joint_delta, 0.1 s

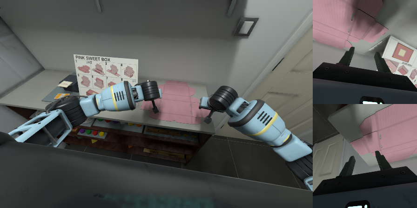R joints 62 36 -57 106 33 -91 62, 540 -207 946, 49 -9 -87, 16 99 -2, 60. L joints 76 24 -76 95 26 -88 81, 579 119 952, 62 16 -77, -25 97 0, 60. Torso joints 496. Base. Head 9 49. Camera 120 12 1418, 65 10 -75, 15 -99 0

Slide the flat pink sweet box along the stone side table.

R533450483367435568506460 L517467502379504561471460 B500500500
